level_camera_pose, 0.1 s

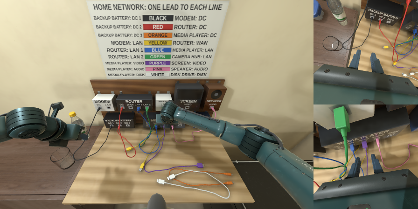R 51 465 464, 0 88 48, 100 0 0, 32. L -318 370 299, 0 87 49, 100 0 1, 30. Base. Head 0 34. Camera 589, 0 56 83, 100 0 0
R513616366500588548600500500032 L421592325500587549600500501030 B500500500 E500500

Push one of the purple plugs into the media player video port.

R514611355502588548600500496034 L421593325
